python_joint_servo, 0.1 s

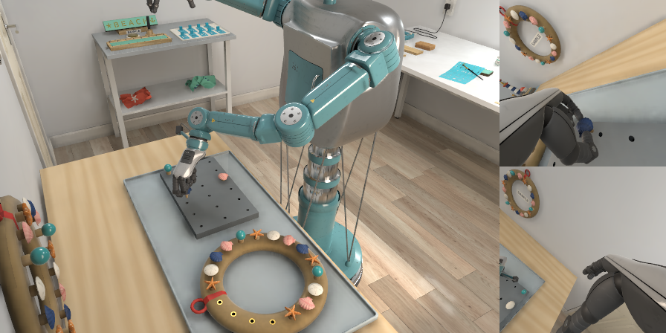R joints 114 33 -59 95 75 -111 55, 490 -171 535, 0 0 -100, 100 0 0, 96, tips 15 -12 123, 21 106 124, 4 106 125. L joints 65 8 -77 64 22 -89 98, 591 108 71, 1 1 -100, -74 -67 -2, 15, tips 17 -25 107, 17 -66 108, 6 -44 66. Torso joints 353. Base. Camera 838 1033 820, -37 -73 -57, -89 45 0
right.servo_j([1.982, 0.572, -1.030, 1.652, 1.305, -1.941, 0.952])
right.gripper.move(0.096)
right.move_thumb(0.015, -0.012, 0.123)
right.move_index(0.021, 0.106, 0.124)
right.move_middle(0.004, 0.106, 0.125)
left.servo_j([1.135, 0.144, -1.335, 1.122, 0.378, -1.555, 1.714])
left.gripper.move(0.015)
left.move_thumb(0.017, -0.025, 0.107)
left.move_index(0.017, -0.066, 0.108)
left.move_middle(0.006, -0.044, 0.066)
torso.move(0.353)
base.move(0.000, 0.000, 0.000)

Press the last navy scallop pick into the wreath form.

right.servo_j([1.982, 0.570, -1.030, 1.651, 1.305, -1.941, 0.953])
left.servo_j([1.133, 0.223, -1.312, 1.208, 0.388, -1.590, 1.713])
left.gripper.move(0.013)
left.move_thumb(0.017, -0.026, 0.106)
left.move_index(0.017, -0.063, 0.107)
left.move_middle(0.006, -0.044, 0.067)
